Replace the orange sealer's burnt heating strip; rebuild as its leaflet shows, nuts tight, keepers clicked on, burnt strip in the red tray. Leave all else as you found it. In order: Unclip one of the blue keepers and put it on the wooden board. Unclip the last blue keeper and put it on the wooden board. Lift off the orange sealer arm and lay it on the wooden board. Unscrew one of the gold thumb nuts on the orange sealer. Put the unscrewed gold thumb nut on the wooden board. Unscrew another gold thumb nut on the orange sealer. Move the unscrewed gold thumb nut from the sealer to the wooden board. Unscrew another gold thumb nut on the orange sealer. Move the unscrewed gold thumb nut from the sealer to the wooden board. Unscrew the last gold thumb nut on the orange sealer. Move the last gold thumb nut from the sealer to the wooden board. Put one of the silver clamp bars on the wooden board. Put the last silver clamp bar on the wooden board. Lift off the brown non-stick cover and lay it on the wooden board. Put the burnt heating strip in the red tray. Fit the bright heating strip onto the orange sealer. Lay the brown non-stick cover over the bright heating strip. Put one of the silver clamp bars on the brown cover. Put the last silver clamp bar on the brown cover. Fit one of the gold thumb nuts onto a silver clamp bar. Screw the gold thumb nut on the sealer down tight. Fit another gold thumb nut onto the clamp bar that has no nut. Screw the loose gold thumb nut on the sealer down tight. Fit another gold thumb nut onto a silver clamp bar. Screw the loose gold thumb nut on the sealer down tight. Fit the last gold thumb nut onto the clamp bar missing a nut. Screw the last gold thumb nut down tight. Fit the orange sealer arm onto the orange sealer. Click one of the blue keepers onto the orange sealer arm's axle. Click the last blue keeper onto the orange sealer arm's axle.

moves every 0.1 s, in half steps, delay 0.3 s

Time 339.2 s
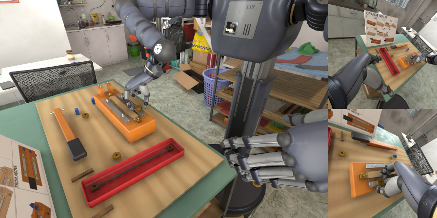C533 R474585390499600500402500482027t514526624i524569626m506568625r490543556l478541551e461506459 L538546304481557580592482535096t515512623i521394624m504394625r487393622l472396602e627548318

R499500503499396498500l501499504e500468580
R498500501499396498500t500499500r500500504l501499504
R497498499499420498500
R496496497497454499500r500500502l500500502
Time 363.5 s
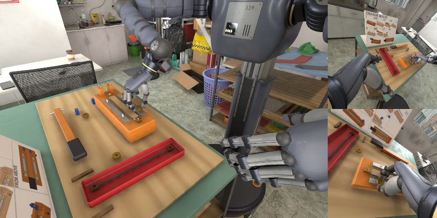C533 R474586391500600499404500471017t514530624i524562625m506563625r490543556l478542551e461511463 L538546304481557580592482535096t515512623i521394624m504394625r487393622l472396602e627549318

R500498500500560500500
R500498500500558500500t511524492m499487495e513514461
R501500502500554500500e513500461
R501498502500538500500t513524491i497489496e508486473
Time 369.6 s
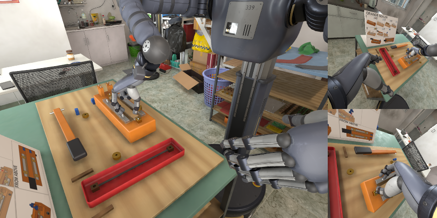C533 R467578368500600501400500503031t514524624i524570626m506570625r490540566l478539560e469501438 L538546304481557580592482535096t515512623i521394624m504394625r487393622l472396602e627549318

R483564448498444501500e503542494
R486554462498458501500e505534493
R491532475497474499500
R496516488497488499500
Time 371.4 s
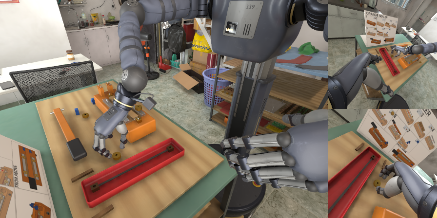C533 R461598347500600500422500437031t514524624i524570626m506570625r490540566l478539560e471514435 L538546304481557580592482535096t515512623i521394624m504394625r487393622l472396602e627549319

R500508500
R501504502
hold
hold
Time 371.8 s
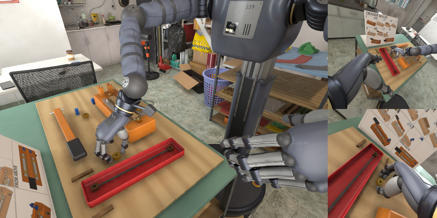C533 R461603347500600500422500437031t514524624i524570626m506570625r490540566l478539560e472517434 L538546304481557580592482535096t515512623i521394624m504394625r487393622l472396602e627549319

R500500500
Rt501504500i500495500m500496500
Ri500494500m500495500
Rt500504500i500494500m500495500
Rt500504500i500494500m500495500
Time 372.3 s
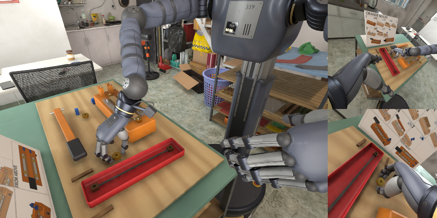C533 R461603347500600500422500437029t515525624i524569626m506569625r490540566l478539560e472517434 L538546304481557580592482535096t515512623i521394624m504394625r487393622l472396602e627549319

Rt500499500i500498500m500495500
Rt500501500i500498499m500499500
Rt501507498i499496498m500498498r500500499l500500499
Rt501514497i499494498m500497498r500500497l501500497
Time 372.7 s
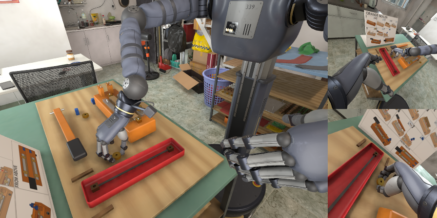C533 R461603347500600500422500437021t515527624i524563626m506563626r490540566l478539560e472517434 L538546304481557580592482535096t515512623i521394624m504394625r487393622l472396602e627549319

Rt501516496i499493498m500495498
R500496500t501514496r500500497l501501497
R500492500i499492498m500493497r500500497
R500486500l500500498
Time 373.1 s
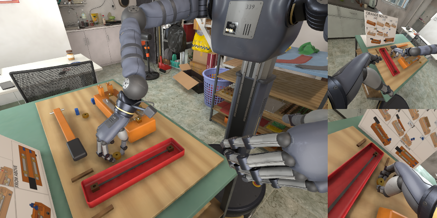C533 R461603347500600500422500437019t515529624i524563625m506563625r490540563l479539557e472517434 L538546304481557580592482535096t515512623i521394624m504394625r487393622l472396602e627549319

R500482500r500500497l500500498
R500476500
R500474500r500501497l500501498e496480502
R500480500e498480501
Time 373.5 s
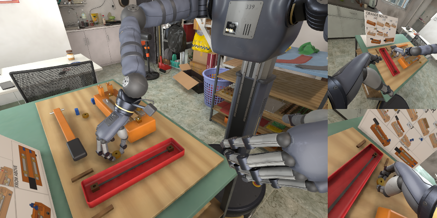C533 R461600347500600500422500437019t515529624i524562625m507563625r490540560l479540555e471516435 L538546304481557580592482535096t515512623i521394624m504394625r487393622l472396602e627549319

R501488502
R500492500r500501498l500501498
hold
hold
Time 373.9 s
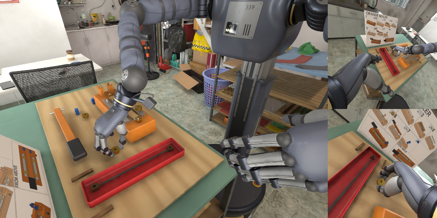C533 R461596347500600500422500437019t515529624i524562625m507563625r490541558l479541553e471512435 L538546304481557580592482535096t515512623i521394624m504394625r487393622l472396602e627549318

Rt502514497m499494498r499502499
hold
hold
hold
R499496503500496500500
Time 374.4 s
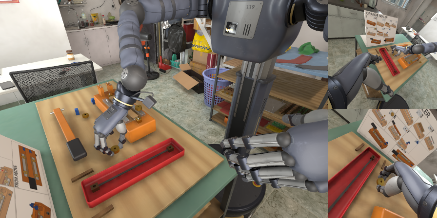C533 R461596347500600500422500437019t515529624i524562625m506563625r490543556l478542551e471512435 L538546304481557580592482535096t515512623i521394624m504394625r487393622l472396602e627549319

R499490507500488500500
R500476513500470500500
R500464521499452498500
R499458528499438498500e474460557 Le500500500
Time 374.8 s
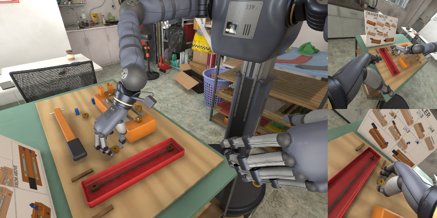C533 R461595347500600500424500435018t515529624i524562626m506563625r490543555l478542551e470511437 L538546304481557580592482535096t515512623i521394624m504394625r487393622l472396602e627549319

R500458530500430500500e482448546
R500460525500434500500e488454541
R500466521499442498500
R500472521499446498500
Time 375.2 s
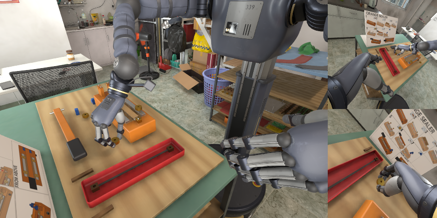C533 R461588352500600500454500411018t515529624i524562626m506563625r490543555l478542551e465503447 L538546304481557580592482535096t515512623i521394624m504394625r487393622l472396602e627549319

R501476522500444500500e484554550
R500482530500440500500e487580548
R498488535499434498500e495574532
R499492537499426498500
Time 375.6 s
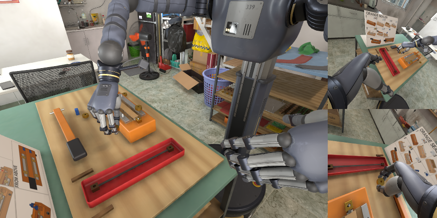C533 R461581357500600500497500400018t515529624i524562626m506563625r490543555l478542551e462505457 L538546304481557580592482535096t515512623i521394624m504394625r487393622l472396602e627549319

R501498536500420500500
R502500533500416500500
R501500531500416500500e513512457
R502502533501416502500e514502447
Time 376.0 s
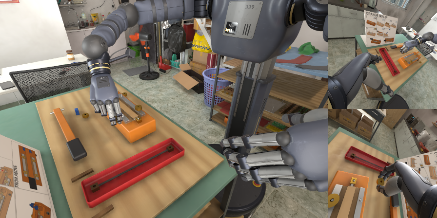C533 R461578365500600499548499412018t515529624i524562626m506563625r490543555l478542551e462518460 L538546304481557580592482535096t515512623i521394624m504394625r487393622l472396602e627549319

R500500534501416502500e517500439
R502504533503416501500e521496438
R501508531503420501500e522490440
R499512528501430502500e518492449
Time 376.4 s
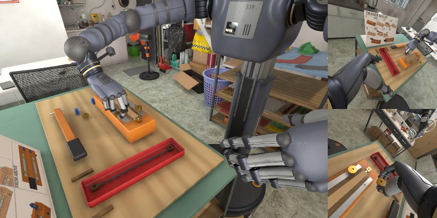C533 R461578372500600499591499458018t515529624i524562626m506563625r490543555l478542551e465520450 L538546304481557580592482535096t515512623i521394624m504394625r487393622l472396602e627548319

R500516525502442504500
R501514518504462503500
R499508510503480501500
hold
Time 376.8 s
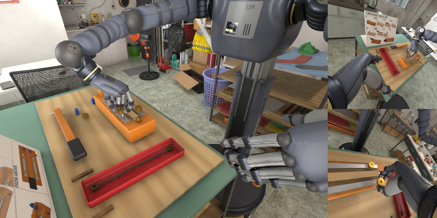C533 R461581379501600498599499513018t515529624i524562626m506563625r490543555l478542551e468519441 L538546304481557580592482535096t515512623i521394624m504394625r487393622l472396602e627549319

R501500502501498502500
hold
hold
hold
